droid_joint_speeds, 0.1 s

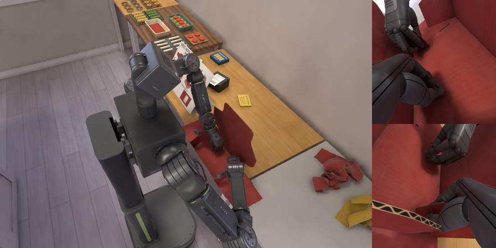R joints 26 53 -62 119 -144 44 172, 409 -124 848, 26 -9 -96, 38 92 2, 3, tips 12 35 103, 18 44 106, 4 57 102, -10 45 101, -22 47 91. L joints 91 22 -143 106 -16 -8 98, 394 19 833, 2 -5 -100, -19 98 -6, 0, tips 11 -40 102, 17 -36 103, 5 -40 103, -10 -42 102, -23 -44 92. Torso joints 790. Base. Camera -75 -518 1884, 30 57 -77, 89 -45 1

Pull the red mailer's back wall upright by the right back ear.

[-0.10, -0.03, 0.10, -0.04, 0.02, 0.00, -0.10, 1.00, 0.000, 0.000, 0.000, 0.000, 0.000, 0.000, 0.000, 0.000, 0.000, 0.000, 0.000, 0.000, 0.000, 0.000, 0.000, -0.01, 0.00, 0.01, -0.03, 0.00, 0.03, 0.00, 1.00, 0.000, 0.000, 0.000, 0.000, 0.000, 0.000, 0.000, 0.000, 0.000, 0.000, 0.000, 0.000, 0.000, 0.000, 0.000, 0.001, 0.000, 0.000, 0.00]
